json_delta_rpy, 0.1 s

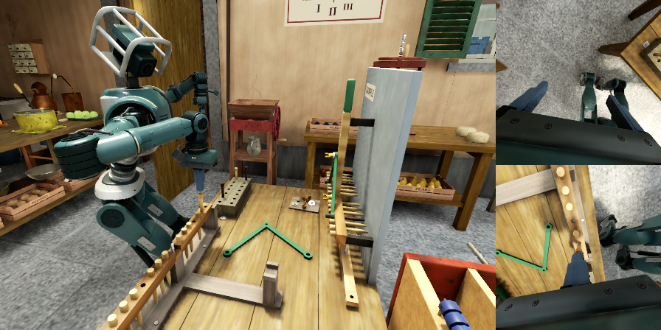R 241 -364 205, 0 0 -100, -88 47 0, 0. L 298 279 294, 0 0 -100, 0 -100 0, 110. Base. Camera 223 -1120 571, 21 91 -37, 97 -23 -1

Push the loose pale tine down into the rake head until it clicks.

{"right": {"position": {"x": 0.2, "y": -0.2, "z": -9.5}}}
